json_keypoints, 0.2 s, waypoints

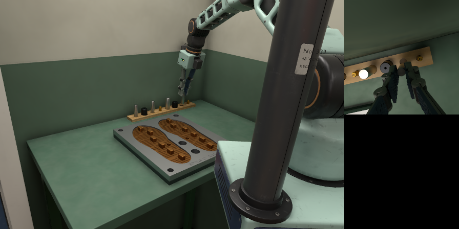R 712 198 935, 17 13 -98, 62 -78 1, 15. Base. Camera -376 280 1284, 92 -3 -39, -1 -100 5
{"arm": {"points": [691.1, 182.4, 1052.6, 700.9, 211.7, 935.4, 722.8, 184.4, 935.6]}, "base": [0.0, 0.0, 0.000]}

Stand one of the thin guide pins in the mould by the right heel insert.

{"arm": {"points": [651.6, 164.5, 1076.6, 661.5, 191.7, 959.4, 680.1, 172.6, 959.6]}}
